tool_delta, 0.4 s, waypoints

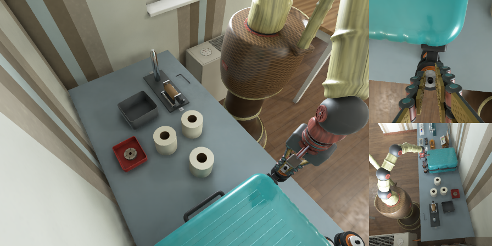R 306 611 245, 0 100 1, -67 -1 74, 15. Base. Camera 828, -1 83 56, 100 2 0

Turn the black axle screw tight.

R498498500500500439485 B500500500
